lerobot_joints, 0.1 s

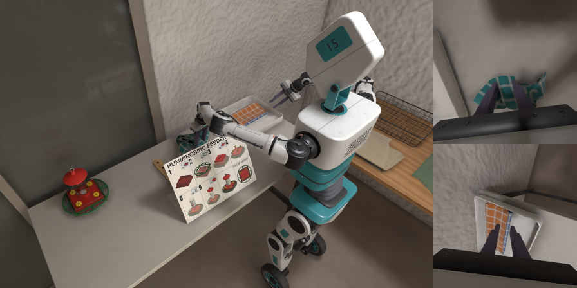R joints 56 66 -62 110 -112 55 -51, 550 -265 107, 53 29 -80, -84 2 -54, 30. L joints 95 24 -124 57 -74 58 -147, 641 246 34, 17 1 -98, -5 100 0, 42. Torso joints 400. Base. Camera -314 923 1120, 56 -46 -69, -64 -77 0
{"right_j1.pos": 56.3, "right_j2.pos": 66.3, "right_j3.pos": -62.2, "right_j4.pos": 109.9, "right_j5.pos": -111.8, "right_j6.pos": 55.2, "right_j7.pos": -51.2, "right_grip.pos": 23, "left_j1.pos": 95.3, "left_j2.pos": 24.2, "left_j3.pos": -123.7, "left_j4.pos": 57.5, "left_j5.pos": -73.7, "left_j6.pos": 58.3, "left_j7.pos": -146.9, "left_grip.pos": 32, "t1.pos": 399.6, "forward.pos": 0.0, "left.pos": 0.0, "turn_left.pos": 0.0}

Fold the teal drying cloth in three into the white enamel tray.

{"right_j1.pos": 56.3, "right_j2.pos": 66.3, "right_j3.pos": -62.2, "right_j4.pos": 109.9, "right_j5.pos": -111.8, "right_j6.pos": 55.2, "right_j7.pos": -51.2, "right_grip.pos": 23, "left_j1.pos": 93.9, "left_j2.pos": 23.8, "left_j3.pos": -123.7, "left_j4.pos": 56.5, "left_j5.pos": -74.0, "left_j6.pos": 57.3, "left_j7.pos": -147.0, "left_grip.pos": 32, "t1.pos": 399.6, "forward.pos": 0.0, "left.pos": 0.0, "turn_left.pos": 0.0}
